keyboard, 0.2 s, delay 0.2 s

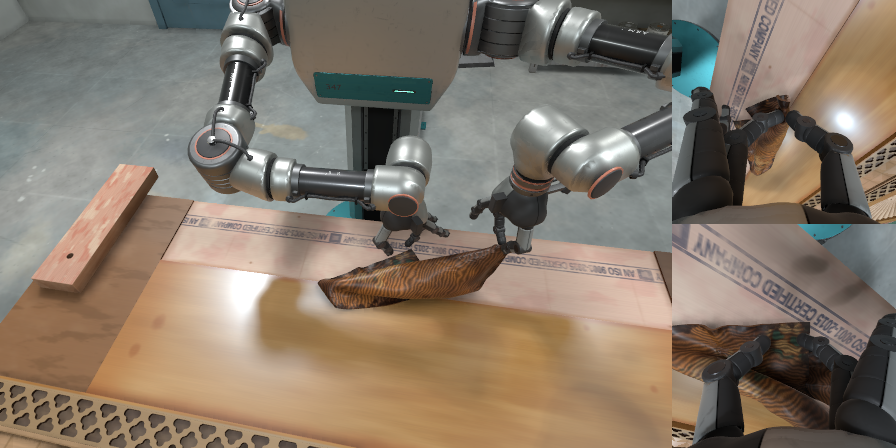R 96 725 552, -1 100 0, 91 1 42, 30, tips 0 -25 145, 23 101 131, 0 22 146, -23 101 131. L 272 618 471, 0 100 0, 22 0 -98, 1, tips 0 11 144, 23 -84 143, 0 -7 146, -23 -77 145. Base. Camera 1456, -4 76 65, 100 6 0

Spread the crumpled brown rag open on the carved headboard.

R> f11 L> x1
